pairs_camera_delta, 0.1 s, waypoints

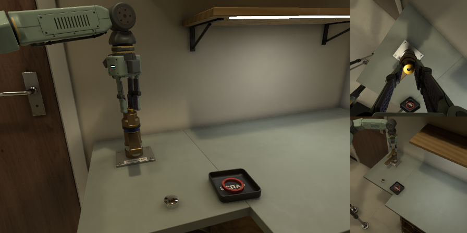R -141 -34 653, 3 95 31, 58 -27 77, 29. Camera 339, -4 -95 -31

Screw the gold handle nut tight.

position x=+1 y=+0 z=+1 rotation rx=-0.7 ry=-21.1 rz=-7.2
